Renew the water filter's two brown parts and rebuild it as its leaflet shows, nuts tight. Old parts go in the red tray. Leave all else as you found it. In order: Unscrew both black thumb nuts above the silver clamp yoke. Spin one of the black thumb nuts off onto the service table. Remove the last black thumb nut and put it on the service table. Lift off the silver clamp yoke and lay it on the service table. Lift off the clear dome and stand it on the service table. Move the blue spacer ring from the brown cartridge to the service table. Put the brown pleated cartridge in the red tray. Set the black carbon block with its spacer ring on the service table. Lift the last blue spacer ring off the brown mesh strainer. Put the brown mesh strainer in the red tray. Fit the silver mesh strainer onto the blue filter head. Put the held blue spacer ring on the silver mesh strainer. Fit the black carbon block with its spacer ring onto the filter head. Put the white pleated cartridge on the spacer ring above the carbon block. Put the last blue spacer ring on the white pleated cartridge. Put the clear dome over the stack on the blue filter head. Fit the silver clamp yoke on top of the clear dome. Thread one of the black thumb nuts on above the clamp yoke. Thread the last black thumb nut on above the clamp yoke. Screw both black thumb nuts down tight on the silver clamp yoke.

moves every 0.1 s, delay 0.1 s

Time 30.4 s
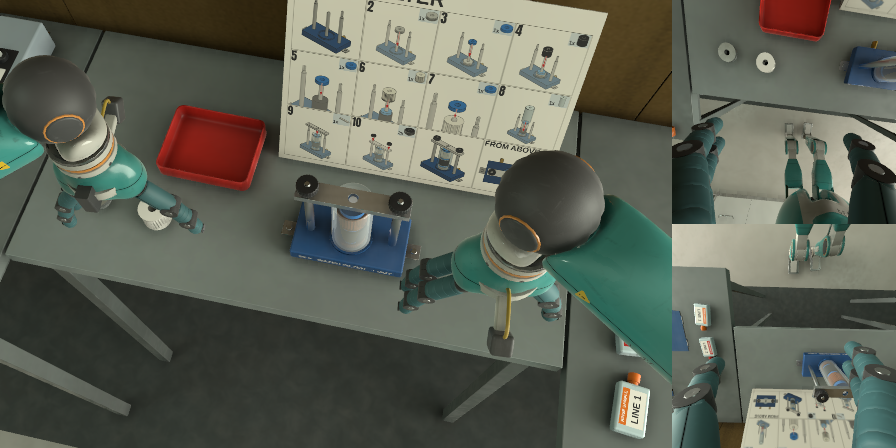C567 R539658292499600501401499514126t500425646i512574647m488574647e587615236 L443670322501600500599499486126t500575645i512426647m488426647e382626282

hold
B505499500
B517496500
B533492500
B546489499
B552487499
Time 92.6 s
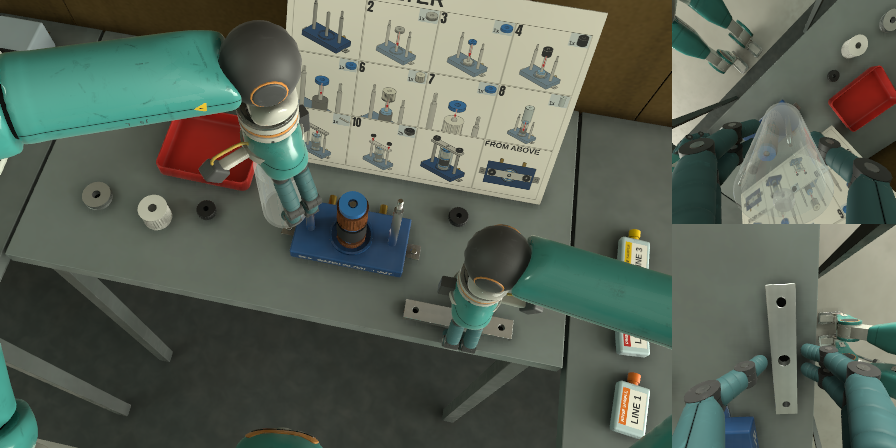C567 R547722306500600500478500402036t500473645i512526646m488526647e611654270 L485673331500600501447499585052t500535646i512466647m488466647e415608307

L468544492
L469544492
L470543492
L472540493e480513499
L479531495
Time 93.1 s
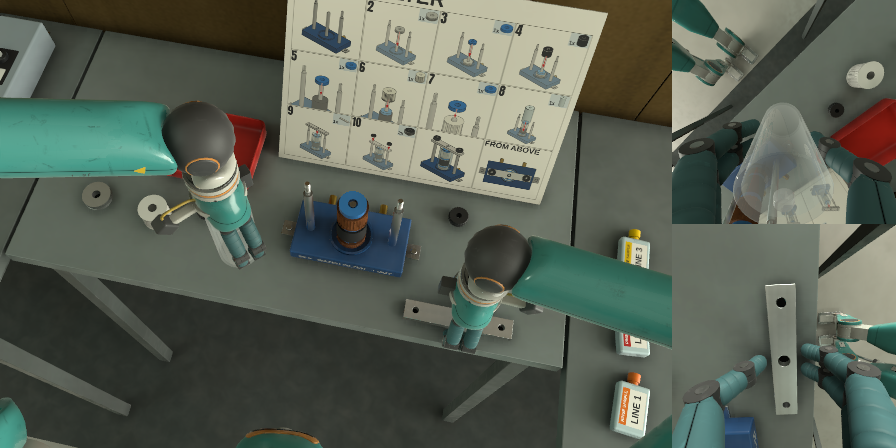C567 R547722306500600500478500402037t500472645i512526646m488526647e611654270 L467697327500600501447499585052t500535646i512466647m488466647e399617308

L486519496
L493508498
hold
hold
L501500500
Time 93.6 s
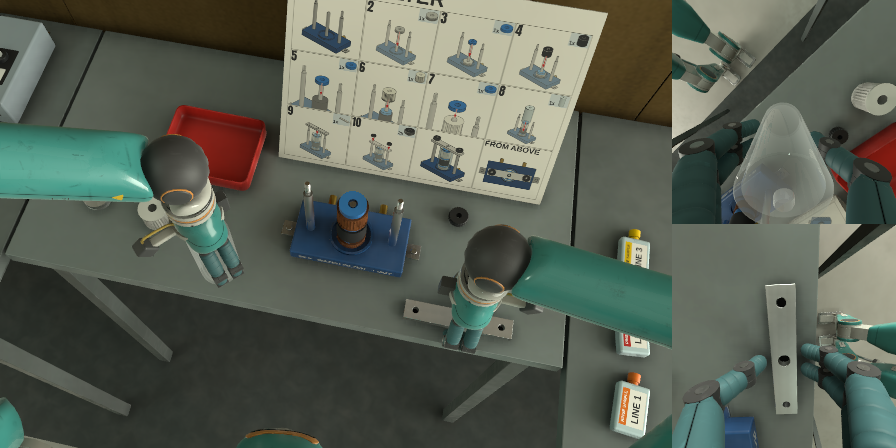C567 R547722306500600500478500402037t500472645i512526646m488526647e611654270 L461706326500600501447500585052t500535646i512466647m488466647e394620308

R500499500 L501501500
R500493500 L500505500
R499485501500501500500t500496500i500505500m500505500 L500508499499500501500
R496472503500505500500 L500508499
R492462507500510500500 L500506500t500494499i500504499m500505499
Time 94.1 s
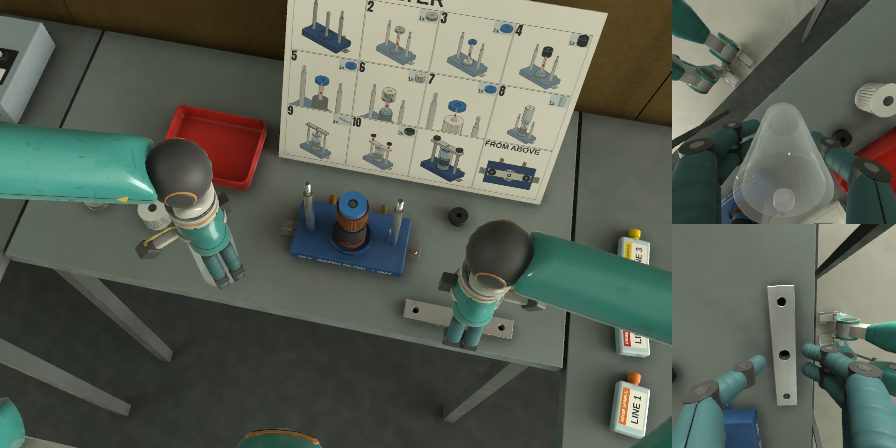C567 R546718307500600500477500403041t500470645i512528646m488528647e611653269 L461709326499600500447500585052t500535646i512466647m488466647e395621308

R486457512500513500500 L500506500t500498500i500501500m500502500
R481457516499513500500e482482520 L500507500t500501500i500499500m500499500
R478458519499513500500e478481523 L500505500t500502500i500498500m500498500
R476459520500514500500e476482524 Lt500503500i500497500m500497500
R474463521500514500500e473485525 Lt500504500i500496500m500496500
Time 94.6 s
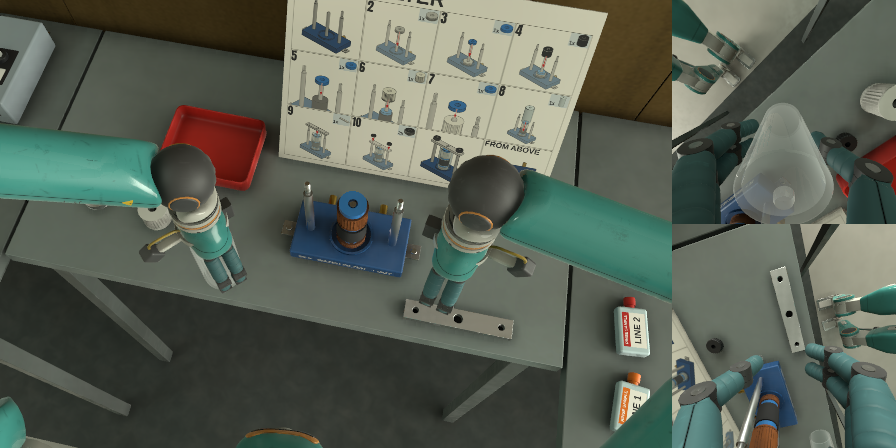C567 R537695314500600500455500411045t500468645i512531646m488531647e604644277 L461712326499600500447500585055t500537646i512464647m488464647e396622310

R472464523501513500500e470485525 Lt500505500i500495500m500496500
R469469525501513500500e466485525
R467475527500513500500e463486524 Li500498500e501500500
R465482530500513500500e460490524
R465489529500513500500e459493522
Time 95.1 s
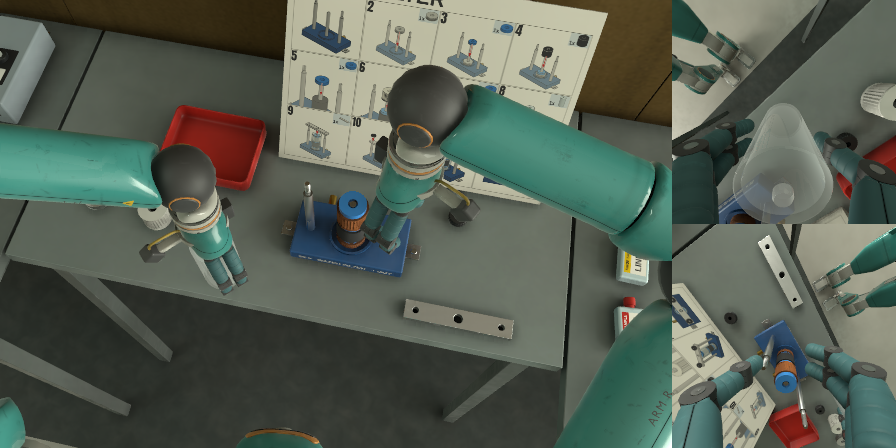C567 R521678328500600500434500425046t500468645i512531646m488531647e587636291 L461712326499600500447500585065t500542646i512460647m488460647e396621310

R470495524501513500500e466494516
R478501518501513500500
R487502511501513500500
R494502506500512500500
R498501502500507500500
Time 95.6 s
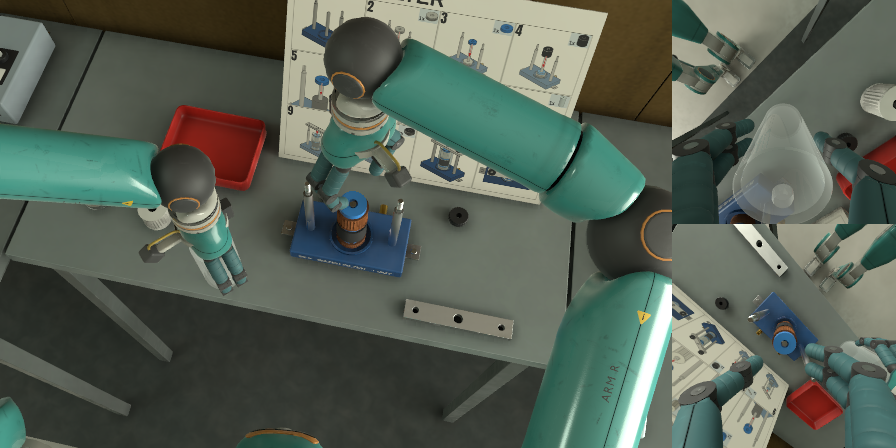C567 R509677338500600500418500443046t500468645i512531646m488531647e571634299 L461712326499600500447500585065t500542646i512460647m488460647e396621310

hold
R500500500
hold
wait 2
R500508500501501501500 L500494500
R501518500 L500486500
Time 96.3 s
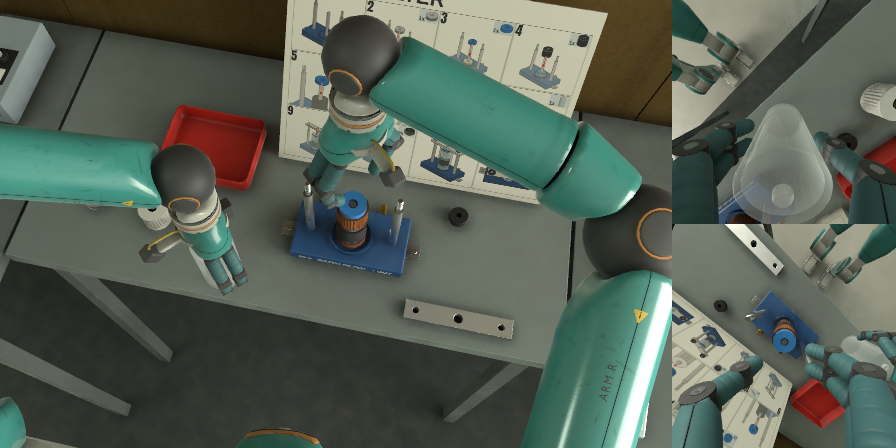C567 R509677338500600500416500446046t500468645i512531646m488531647e571634299 L461711326499600500447500585065t500542646i512460647m488460647e396621310

R501529500 L500473500
R501535500t500504500i500496500m500496500e506514502 L500463500
R500529499t500507500i500493500m500493500 L500461500
R500518500t500503500i500497500m500497500 L501463500t500496500i500504500m500504500
R500508500t500502500i500498500m500497500 L500466501t500495500i500505500m500505500
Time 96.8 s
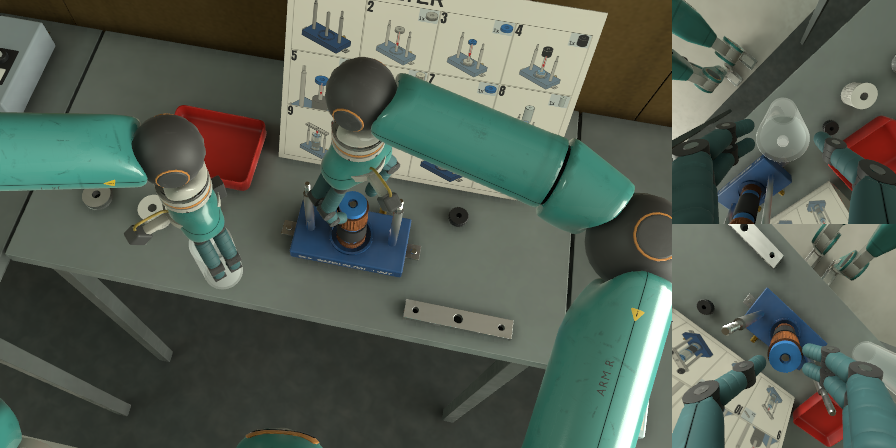C567 R509691338500600501415500447037t500473645i512527646m488527647e573640300 L461695326499600500447500585065t500542646i512460647m488460647e393617305

Rt500504500i500495500m500495500 L500470502t500495500i500505500m500505500
L500472502t500498500i500501500m500501500e499490492
Rt500504500m500496500 L500474502t500495499i500504499m500504499e500490492
Rt500502500i500499500m500498500 L500478501500500500500t500498500i500501500m500502500
Rt500505498i500497499m500496498 L500484501t500495499i500504499m500504499
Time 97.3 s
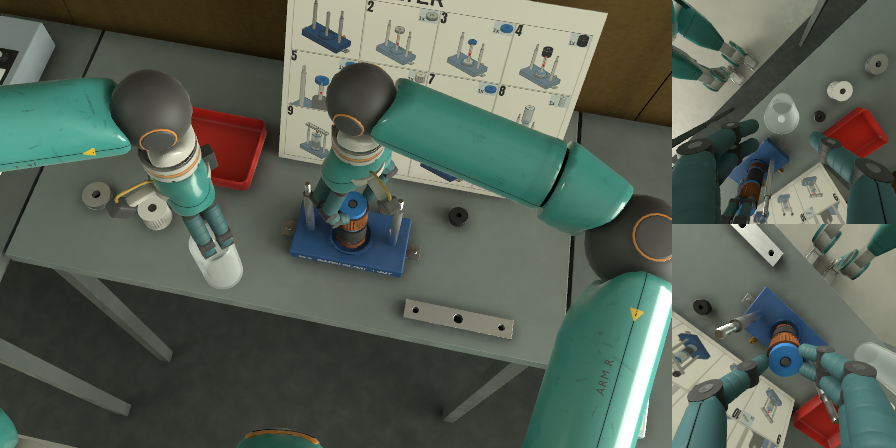C567 R509693338500600501415500447031t500475646i512523647m488523647e574641300 L461680326499600500447500585052t500535645i512466646m488466646e392612301

Rt500507498i500496499m500495498 L500491501t500501500i500500501m500499500
Lt500501500m500499500
Rt500507498i500495499m500494499
hold
R500499500
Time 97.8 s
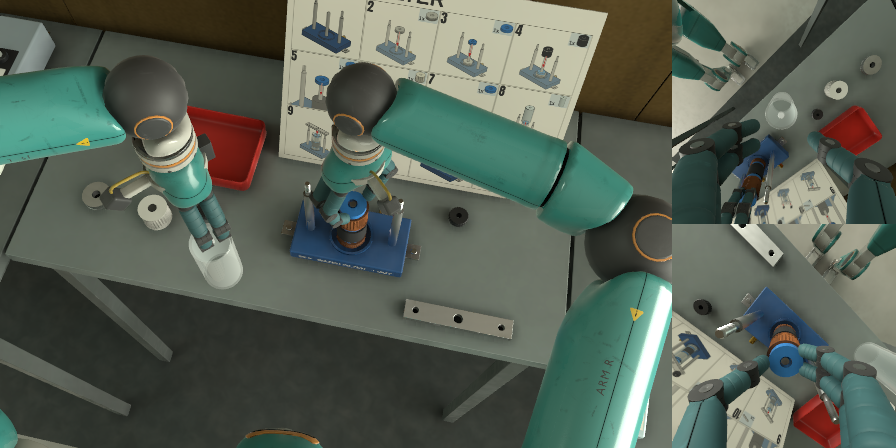C567 R509693338500600501415500447030t500476645i512523647m488523646e574641300 L461676327500600500447500585052t500535645i512466647m488466646e392611300

R500494500
R500487500
R502473500
R506462499 L501500500
R520462496 L508500502
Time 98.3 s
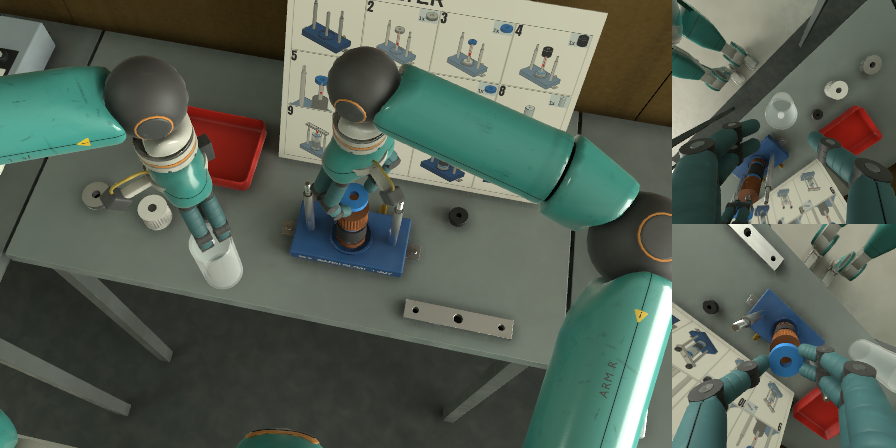C567 R510684338499600501415500447030t500476645i512523647m488523647e573639300 L461676327499600500447500585052t500535645i512466647m488466646e392611300

R536470492e525487483 L519500504
R547487490e536492477 L535500508
R551502489 L548500511
R550517489 L554501513
R547526489 L556501513
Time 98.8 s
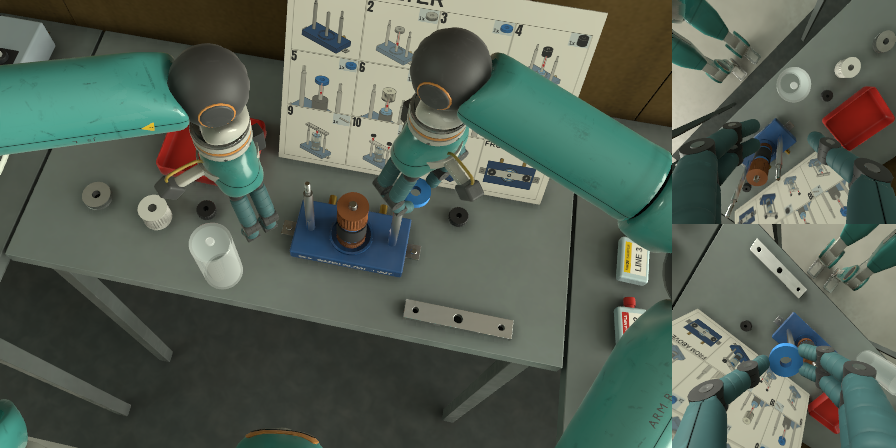C567 R531676333499600501415500447030t500476645i512523647m488523647e587634290 L477676330499600500447500585052t500535645i512466647m488466646e405609305

R544532490 L556500513
R541535490 L554500512
R539537491 L547500510
R538538491e523512474 L536500508501500499500
R538539492e521510474 L522500506e523502498
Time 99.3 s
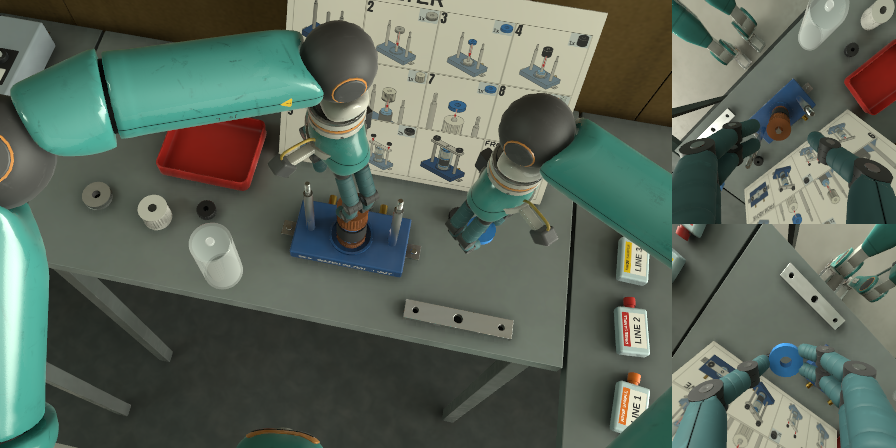C567 R553694328499600501415500447030t500476645i512523647m488523647e605643276 L505676336499600499447500585052t500535645i512466647m488466646e434612311

R537538491 L511500503e512500498
R535537491
R534536492
R526527495
R516517497
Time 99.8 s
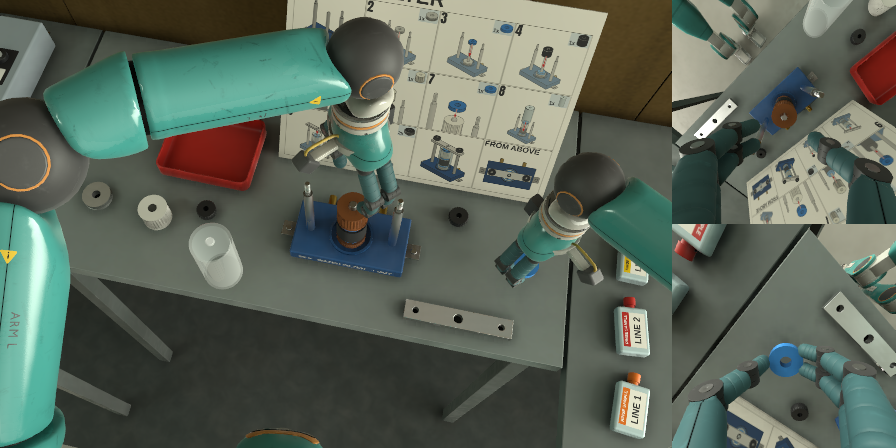C567 R572714323499600500415500447030t500476645i512523647m488523647e614648262 L509677337500600500447500585052t500535645i512466647m488466646e440613310

R508508498
hold
R500500500
hold
R499501500
R499505500499500499500 L500505500
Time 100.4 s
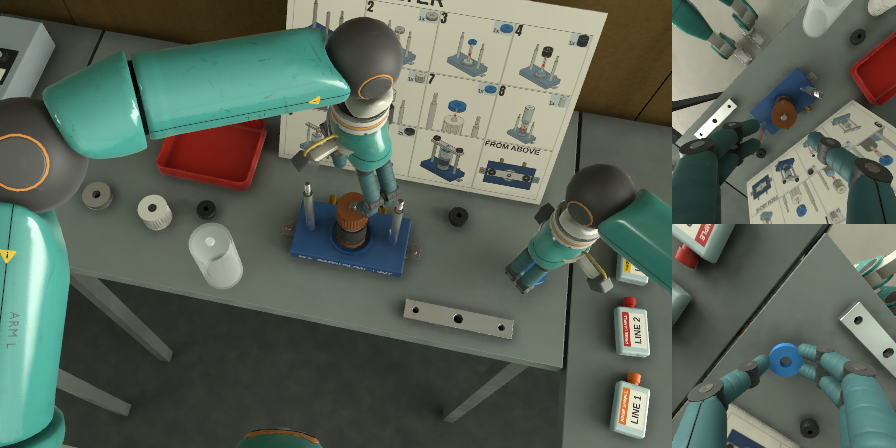C567 R575717323500600501415500447030t500476645i512523647m488523647e616649259 L509676337500600500447500585052t500535645i512466647m488466646e440613310

R499509500499499499500 L499513501501501500500
R500508501 L499525501
R500505501t500505499i500496499m500495499 L500533500
R500505500t500502500i500499500m500498500 L500535500
R500507500t500499500i500501500m500501500 L500531500t500496500i500505499m500504500
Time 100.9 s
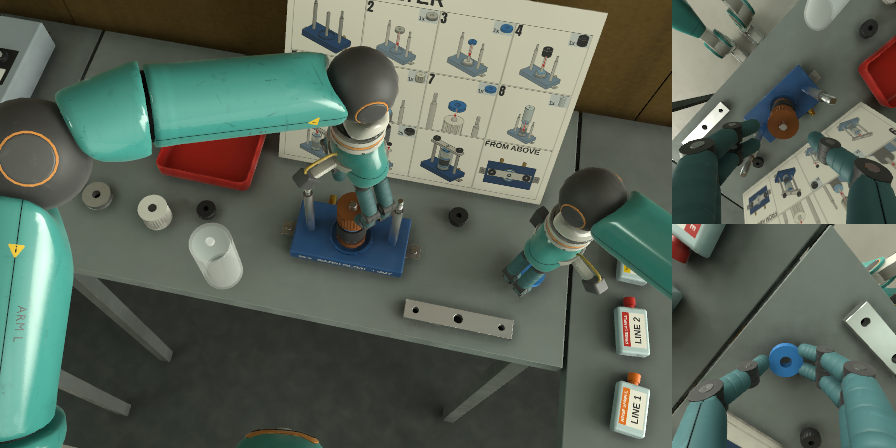C567 R575721323500600500416500446030t500476645i512523647m488523647e616650261 L509688337500600500447500585052t500535645i512466647m488466646e440616312

R500505500t500498500i500502500m500502500 L500522500t500490500i500506499m500510500
Rt500497500i500504500m500504500 L500513500500500500500t500495500
Rt500496500i500505500m500505500 L500505500t500495500i500505500m500505500
Rt500496500 Lt500501500i500504500m500499500
Li500504500
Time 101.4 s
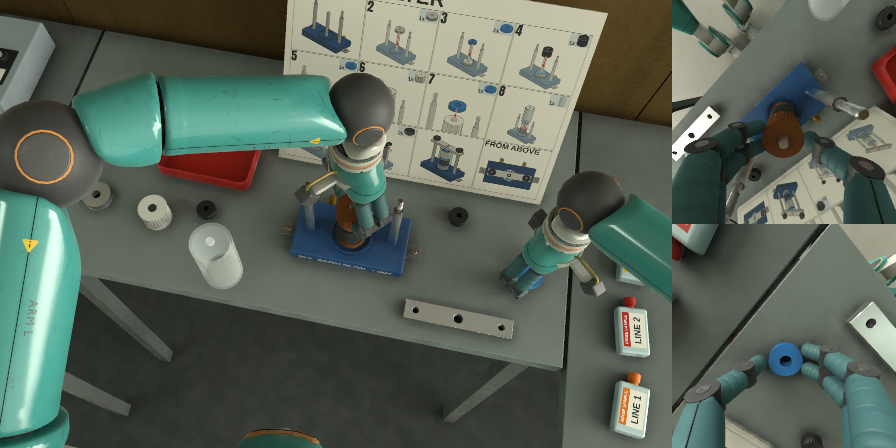C567 R575722323500600500416500446039t500472646i512528647m488528647e616651261 L509696337500600501447499585038t500528645i512472646m488474646e440620315

Lt500498500i500501500m500502500
Lt500493498i500502499m500505499
Lt500494499i500501500m500504500
hold
Li500503499
Li500504499m500504499
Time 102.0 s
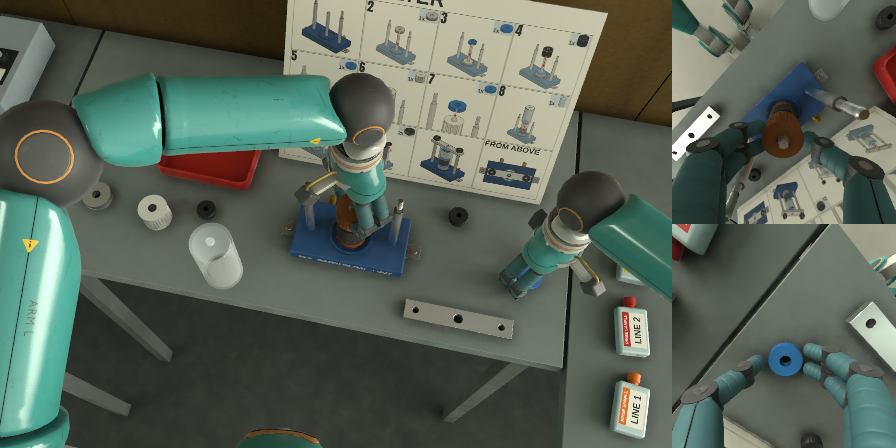C567 R575722323500600500416500446042t500470646i512529647m488529647e616651261 L509696337500600500447500585037t500527645i512473646m488474647e440621315

Lt500495499m500505499
R500499500
R500493500 L500495500
R499484500t500496500i500504500m500504500 L500487500t500494499
R492471502t500495500i500505500m500505500 L500473500
R484460504 L500460500m500505499
R475457506e490485515 L499450501i500505499
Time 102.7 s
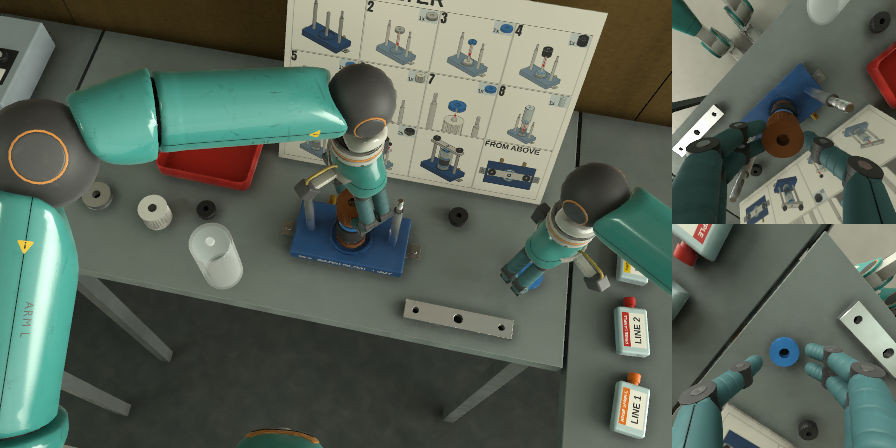C567 R574715323500600500416500446048t500467646i512532647m488532647e615649261 L509691337500600500447500585037t500527645i512473646m488474647e440618313

R468460507 L495450503
R465461508 L481463512500503500500
R464464508 L466483522499506501500t500493498m500506498
R461464509 L458498528500507500500
R459467509 L456511528500507500500
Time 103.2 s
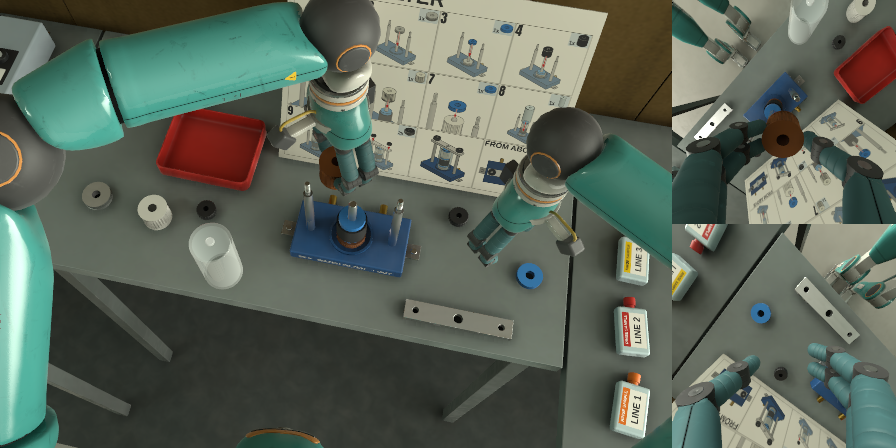C567 R558694327500600500416500446052t500465646i512534647m488534647e608643272 L502670342500600500451500587036t500527646i512473646m488474647e434612310

R457470510e471485528 L456520527500507500500e481507506
R455474511e467484528 L458523527500508501500e472515506
R453480510e465489528 L459525526500508500500e470520509
R450483512e462488526 L459524526500507500500
R450494511 L459531525500507501500
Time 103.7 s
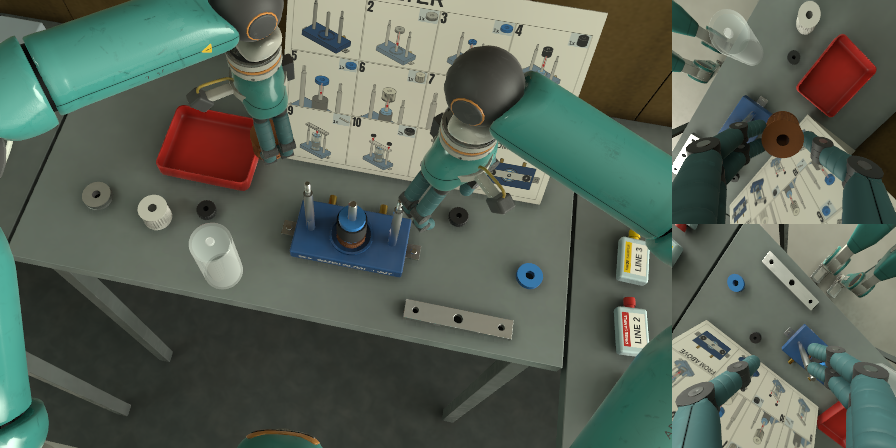C567 R534678332500600500416500446052t500465646i512534647m488534647e592636287 L479679357500600500464500593036t500527645i512473646m488474646e418618314

R451496511 L461529525501507500500
R458500509 L461529525500507500500
R469502507 L461529525500507500500
R481502504 L462529524500508500500
R491501502 L465526522501508501500
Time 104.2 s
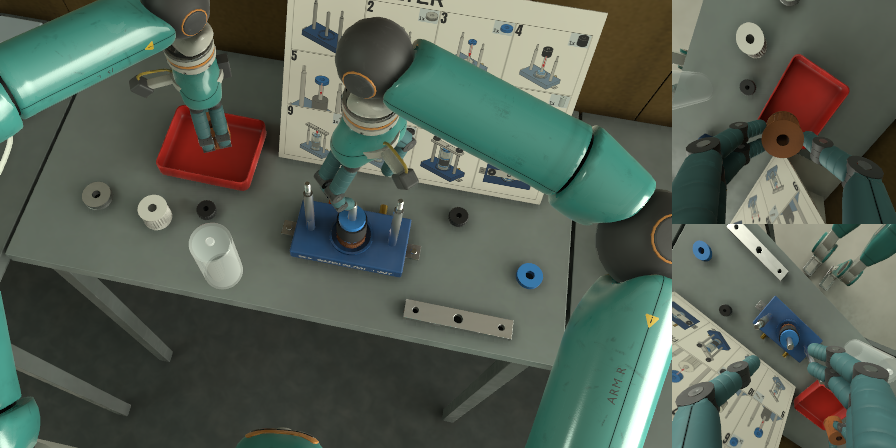C567 R511677338501600499416500446052t500465646i512534647m488534647e572634298 L458695371500600500477500597036t500527645i512473646m488474646e407629317

L474520516501507501500
L483513511500506500500
L492506505500504500500
hold
R500500500 L500500500
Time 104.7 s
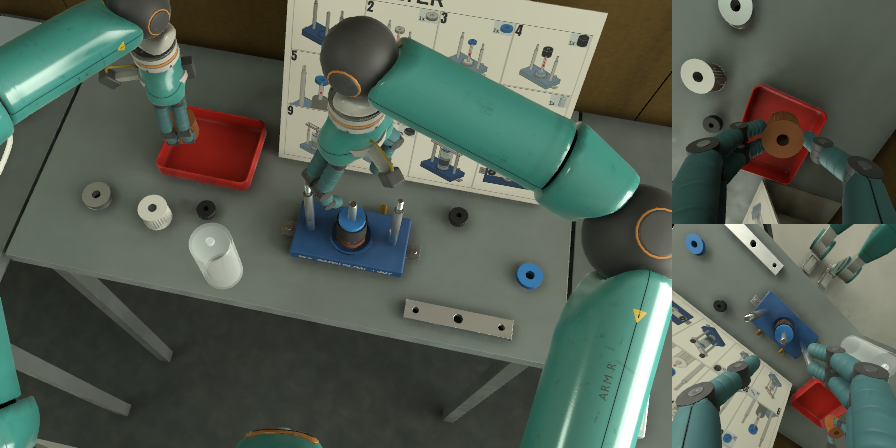C567 R508677338500600500416500446052t500465646i512534647m488534647e571634299 L446705379500600500488500599036t500527645i512473646m488474646e404636319

hold
hold
hold
R501506500500501500500 L501505499
R501514499 L501509499499500499500
R501526500e507509500 L501509500
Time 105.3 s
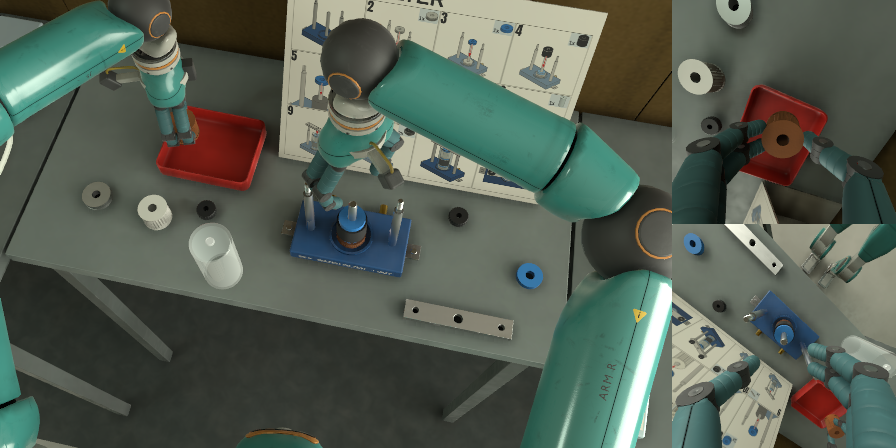C567 R509679338500600500415500447052t500465646i512534647m488534647e571635299 L446706379500600500488500599036t500527645i512473646m488474646e403636319

R501535500 L501507501
R501543500 L500515500
R500544500 L500524500t500495499i500504499m500505499
R499541499 L500523500t500498500i500501500m500502500
R499533499t500504500i500495500m500495500 L500513500t500501500i500499500m500499500
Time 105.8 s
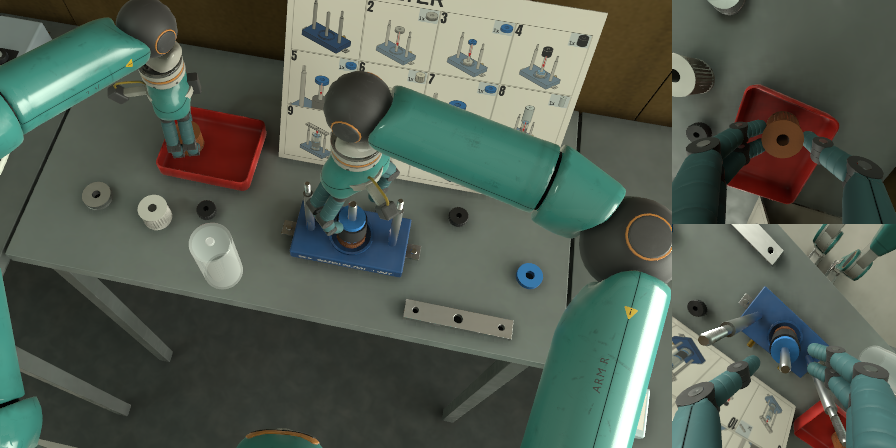C567 R509699338501600500415500447052t500465646i512534647m488534647e573643301 L446715379500600500488501599037t500527646i512473646m488474646e403640320

R500523500t500510500 L499505499t500502500i500498500m500498500
R500513500501500501500t500505500i500495500m500495500 Lt500503500i500496500m500496500
R500505500t500505500i500495500m500494500 Lt500504500i500495500m500496500
Rt500499500i500494500m500494500 Lt500504500i500497500m500496500
R500500500t500502499i500499499m500499499
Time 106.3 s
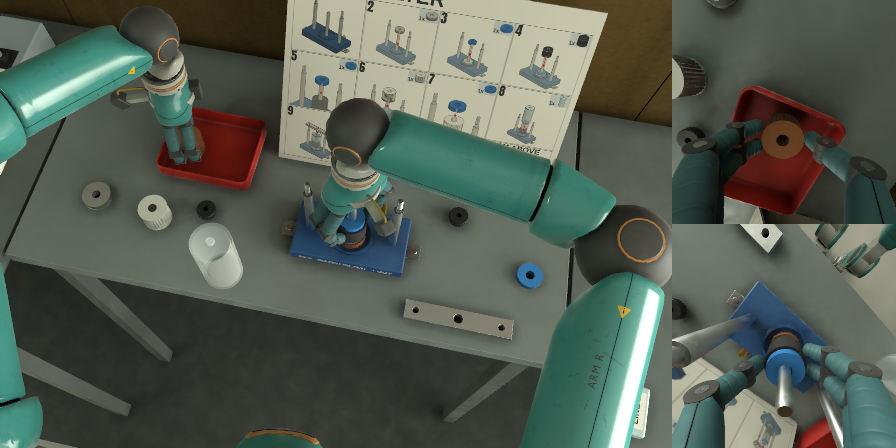C567 R509708338500600501415500447039t500471646i512527647m488527647e575649302 L446717379500600500488500599045t500531646i512469646m488470647e403642321

Rt500506499i500498499m500498499
Rt500509498i500497499m500497499 Lm500499500
Ri500496499m500496499
Ri500495499m500494499
Rt500507498
Ri500495499
Rm500495499
L500499500
R500495500 L500494500
R500487500e498490499 L501486500e502490498
R500472500e497483498 L503473497
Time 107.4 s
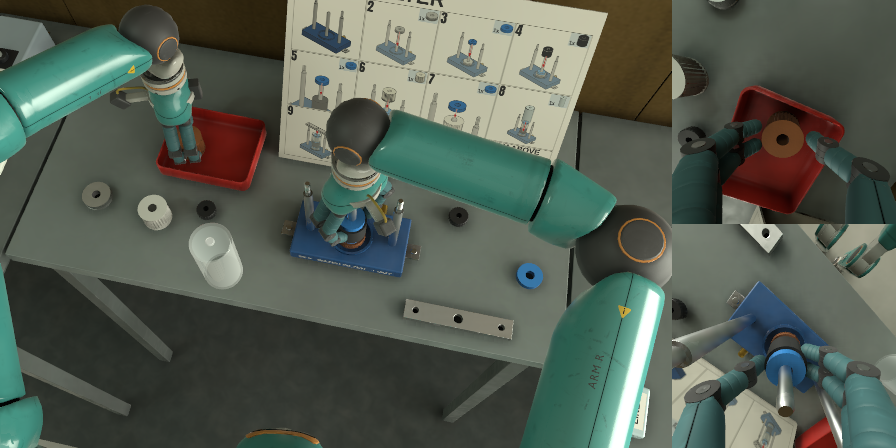C567 R509707338500600500415500447036t500473645i512526646m488526647e575649301 L446716379500600500488500599048t500533646i512468646m488468647e403641320

R500458500e496478497 L505462493500499500500t500499500m500501500
R500450500e495475496 L509458486500494500500t500495499i500503500m500503500
R500446500e493474496 L514458480500489500500t500499500i500500501m500501500
R501444500 L517459477500486500500i500501500m500501500
R505447500 L517461476500485500500
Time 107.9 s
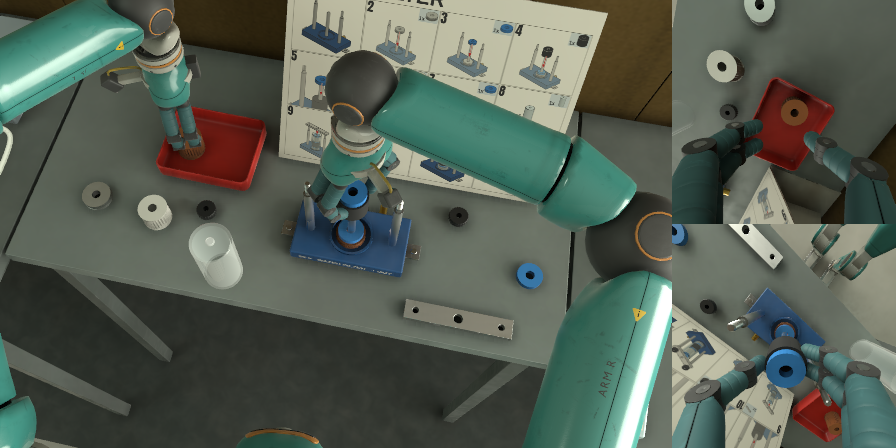C567 R509685338500600501415500447036t500473645i512526646m488526647e573637300 L450697374501600500480500598044t500530645i512469647m488469647e403630316

R520457499 L516461476500485500500
R537472497e523483482 L515466478499485500500
R546497496e534490478 L512474484499485500500
R547518495e537501479 L508483490500486500500
R542534496499500499500 L503493495500492500500
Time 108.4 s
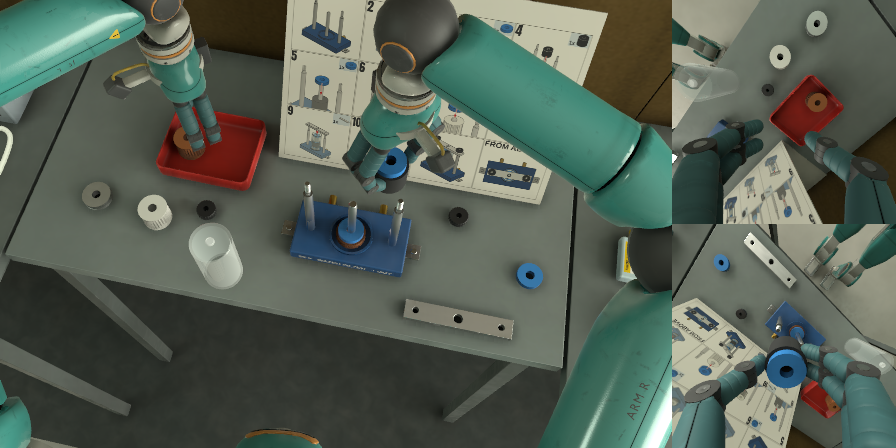C567 R522667337499600501415500447036t500473645i512526646m488526647e580628292 L458678362500600500454500589045t500532646i512470646m488469647e403619311

R537540497 L500499499499497500500
R534543497
R532544497
R531546497
R531546497
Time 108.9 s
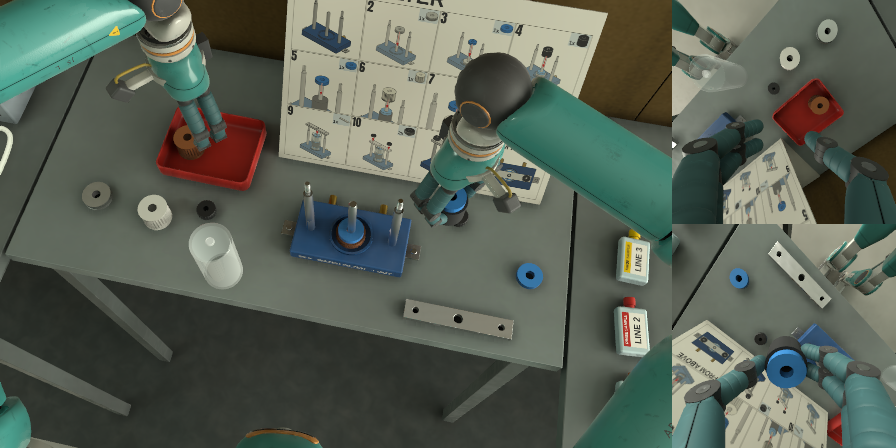C567 R542688335500600500415500447036t500473645i512526646m488526647e597638284 L458677360500600500447500585045t500532646i512470646m488469647e403618311

R530545497
R527542497
R521532497
R514520498
R506509500
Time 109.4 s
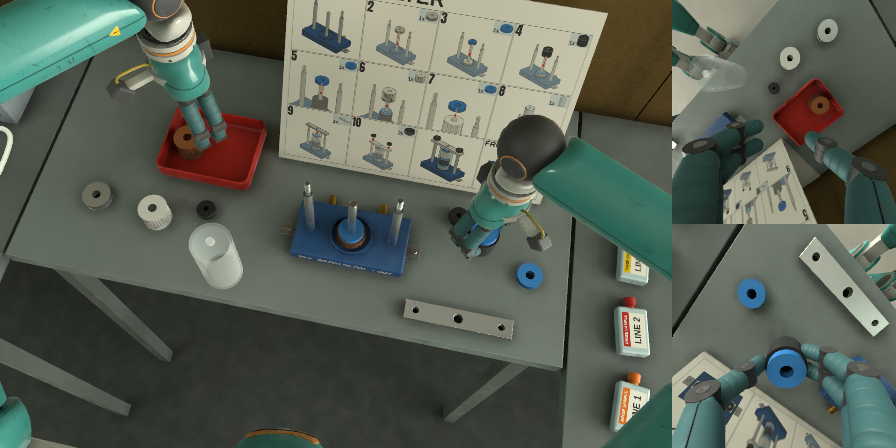C567 R557711333500600500415500447036t500473645i512526646m488526647e606648276 L458677360500600500447501585045t500532646i512470646m488469647e403618311

L500500500
R500500500
hold
hold
R500504500
R501509500500499501500
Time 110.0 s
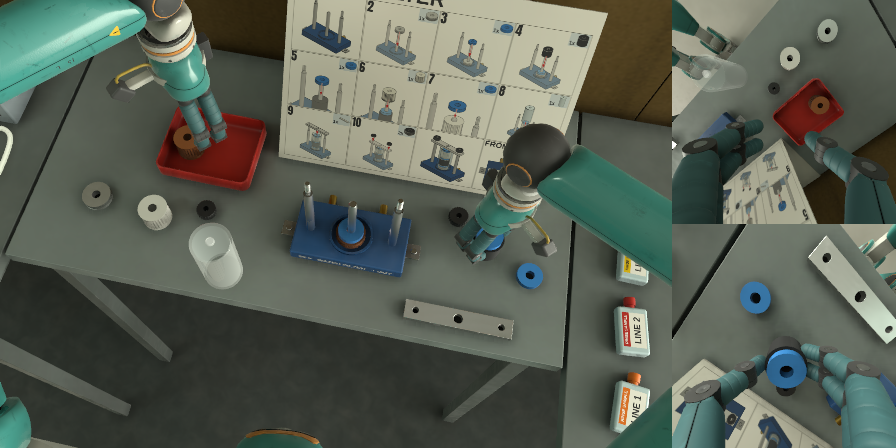C567 R559713333500600500415500447036t500473645i512526646m488526647e607649276 L458677360500600500447501585045t500532646i512470646m488469647e403618311

R501509500
R501506500t500505499i500496499m500496499
R500506500t500502500i500499500m500499500
R500508500t500499500i500501500m500501500
R500506500t500498500i500502500m500502500
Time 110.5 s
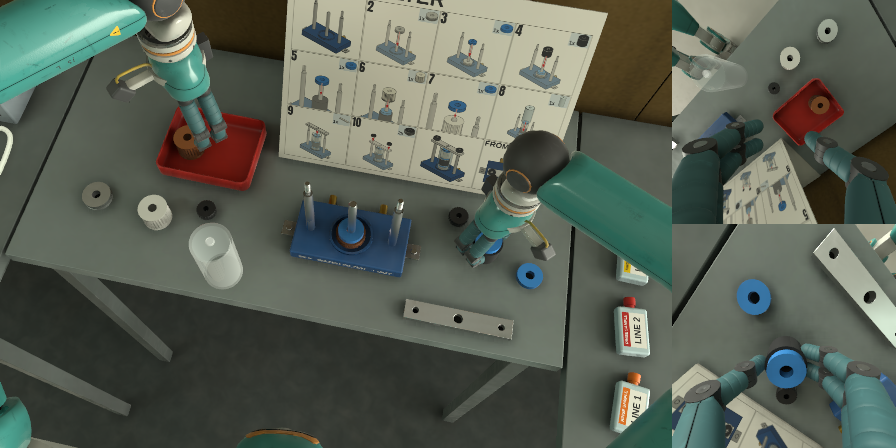C567 R559717333499600500416500446036t500473645i512526646m488526647e607651275 L458677360500600500447501585045t500532646i512470646m488469647e403618311

Rt500497500i500503500m500503500
Rt500496500i500504500m500504500
Rt500496500i500504500m500504500
hold
Rt500498500i500502500
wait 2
R500492500
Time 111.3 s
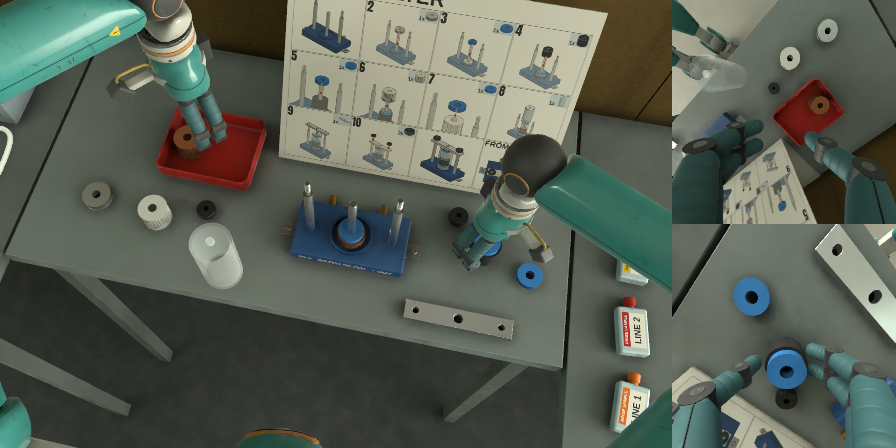C567 R559719333499600500416500446048t500467646i512532646m488532647e607652276 L458677360500600500447501585045t500532646i512470646m488469647e403618311

R500483500
R499469500
R497458500t500501500m500499500e497481499
R492451501t500504499i500497499m500497499e494477502
R486450502t500501500i500500501m500499500
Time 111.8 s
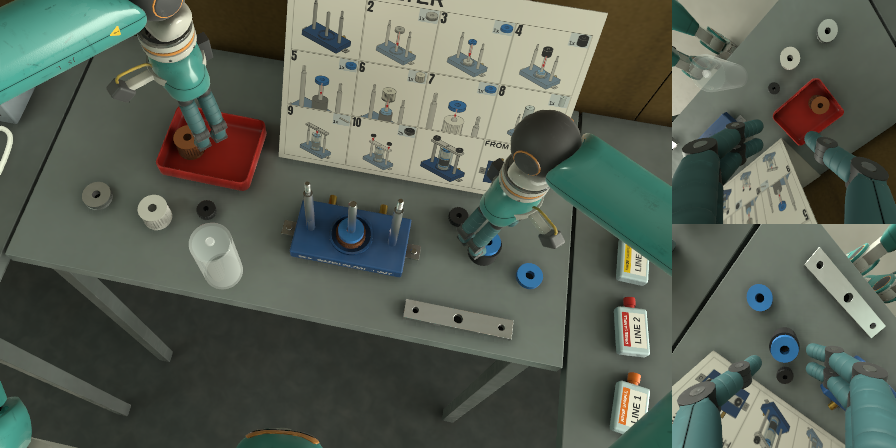C567 R558704333499600500416500446048t500467645i512532646m488532647e607647275 L458677360500600500447501585045t500532646i512470646m488469647e403618311

R476455503i500499500
R468462503
R460468504
R455473504
R452479504e466486524
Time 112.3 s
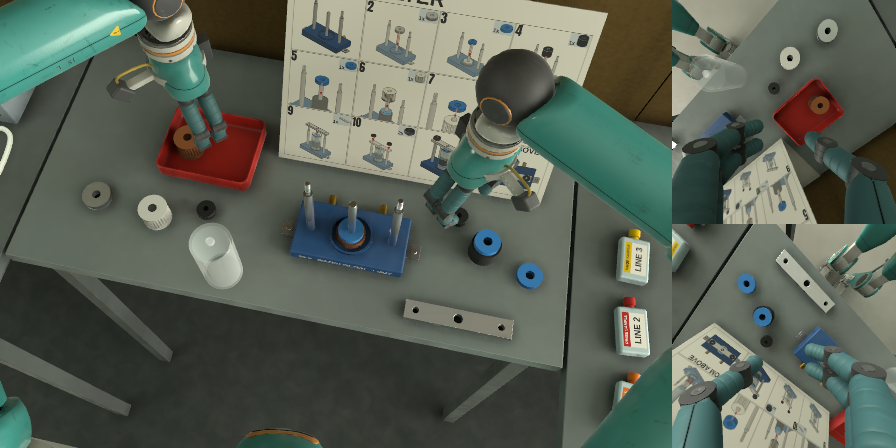C567 R542682335499600500416500446046t500468645i512531646m488531647e598638282 L458677360500600500447500585045t500532646i512470646m488469647e403618311

R451484504e464487523
R450490505e463491522
R450495505e463494520
R458501504 L500501500
R469502503
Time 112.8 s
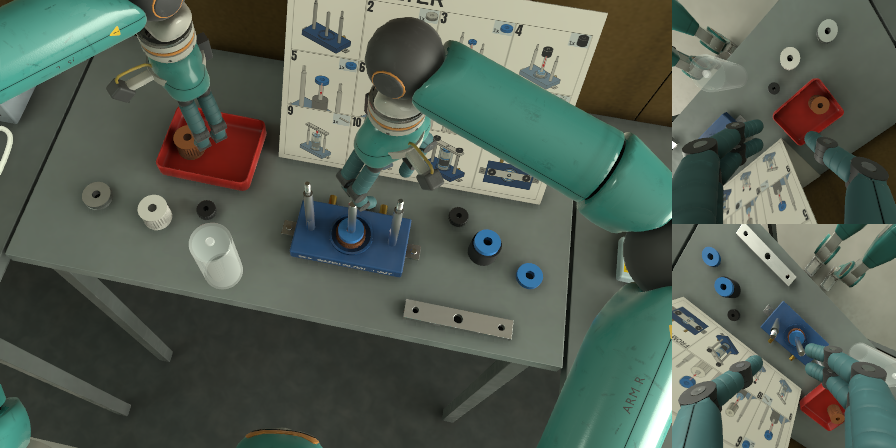C567 R516676337500600500416500446046t500468645i512531646m488531647e579632295 L458677360500600500447501585045t500532646i512470646m488469647e403618311

R482502502501501500500
R491501501
R497501500
hold
hold
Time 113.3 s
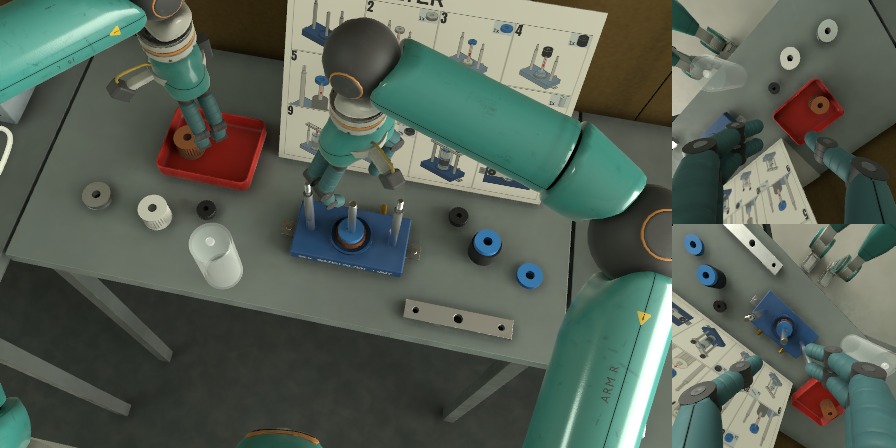C567 R509677338500600500415500447046t500468645i512531646m488531647e571632298 L458676360500600500447500585045t500532646i512470646m488469647e403618311

hold
hold
R501507500500499500500
R501517500499499500500
R501531500
R500543500e505518504
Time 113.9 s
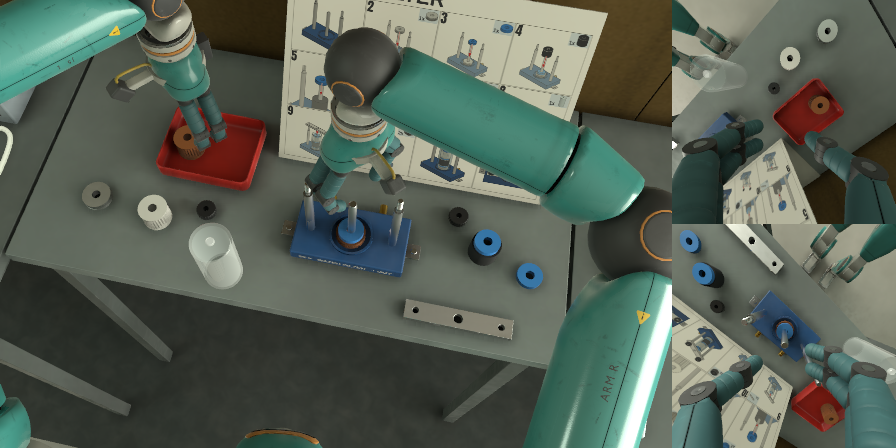C567 R509682338500600500416500446046t500468645i512531646m488531647e572634299 L458676360500600500447501585045t500532646i512470646m488469647e403618311

R500550500e505520504
R500551500
R500547500
R500542499t500504500i500496500m500496500
R500529500t500508500i500493500m500493500
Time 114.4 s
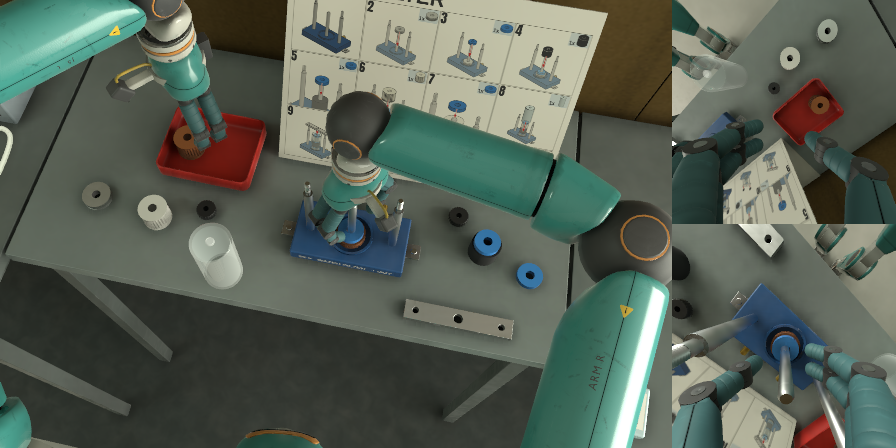C567 R509707338500600500416500446046t500468645i512531646m488531647e574646301 L458676360500600500447500585045t500532646i512470646m488469647e403618311

R500517500t500504500i500498500m500497500
R500507500t500502500i500498500m500497500
Rt500505500i500496500m500495500
hold
Ri500496500m500495500
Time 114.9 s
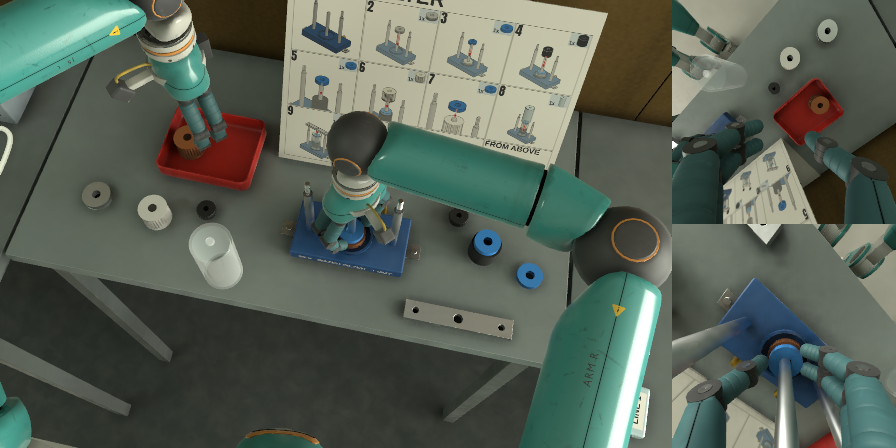C567 R509714338500600500416500446032t500475646i512524646m488524647e575651302 L458676360500600500447500585045t500532646i512470646m488469647e403618311

Rt500502499i500499500m500498499
Rt500505498i500498499m500495498
Rt500508497i500496499m500494498
hold
hold
R499494500m500494498
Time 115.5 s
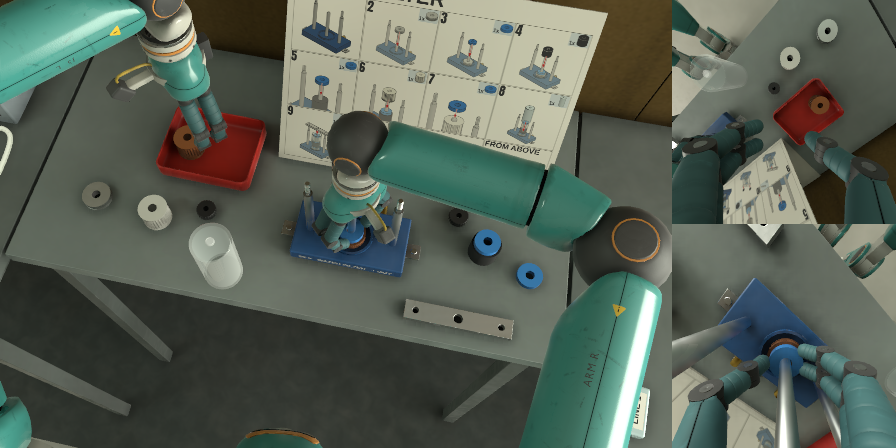C567 R509714338500600500416500446030t500477645i512523646m488524647e575651302 L458676360500600500447501585045t500532646i512470646m488469647e403618311

R499486500
R500472500t500506499m500495499e500483497
R500459500t500507498m500494499e498476496
R500449500t500505499i500498499m500495499
R500446500 L501501500
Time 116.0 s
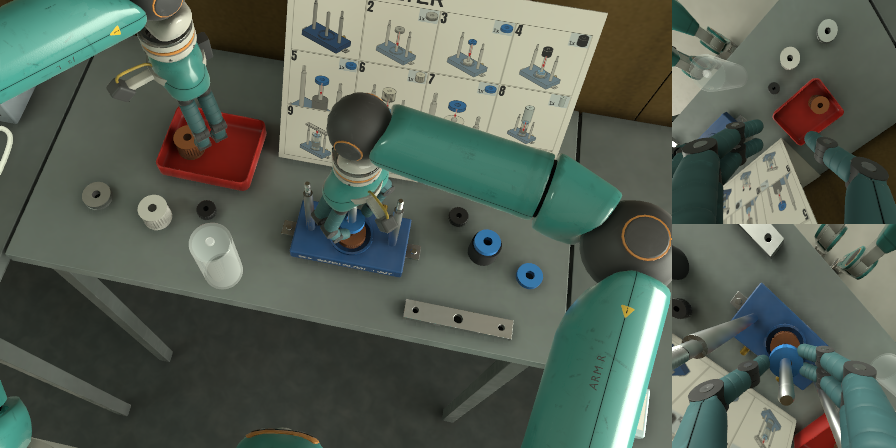C567 R509703338500600500416500446030t500476645i512523646m488524647e574644301 L458676360500600500447501585045t500532646i512470646m488469647e403618311

R500445501 L507501497
R503446501i500498500e494474494 L515500493e503499499
R518457500e506479490 L529499487e516494501
R535471500e520488486 L540500482
R548488500e530498484 L548500480
